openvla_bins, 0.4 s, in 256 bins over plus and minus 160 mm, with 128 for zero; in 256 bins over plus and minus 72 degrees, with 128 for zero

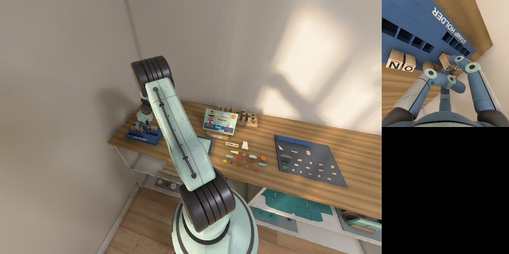R -321 1 920, -41 62 67, -91 -37 -21, 26, tips 0 29 102, 17 8 151, -14 7 150. Base. Head -73 46. Camera 728, 0 -70 -72

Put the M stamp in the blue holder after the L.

128 135 134 129 128 127 20 128 128 128 128 128 128 128 128 128 128 128 128 128 128
